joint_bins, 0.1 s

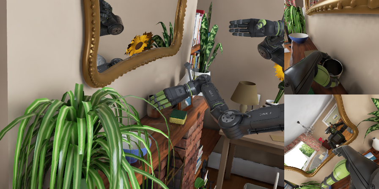R joints 106 37 -48 135 -126 89 -25, 380 -24 440, 44 89 -8, 90 -44 -3, 96, tips 15 -12 123, 21 106 124, 4 106 125, -13 107 122, -28 104 102. L joints 63 -1 -56 68 -14 -96 130, 689 46 75, 76 -11 -64, -25 -96 -14, 64, tips 15 -10 125, 21 -89 126, 4 -88 125, -12 -85 122, -27 -86 109. Torso joints 435. Camera 176 1538 581, 35 -89 -29, -92 -39 9

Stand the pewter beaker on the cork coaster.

128 128 128 128 128 128 128 255 128 128 128 128 128 128 128 128 128 128 128 128 128 128 128 127 137 132 142 132 126 120 129 128 128 128 128 128 128 128 128 128 128 128 128 128 128 128 128
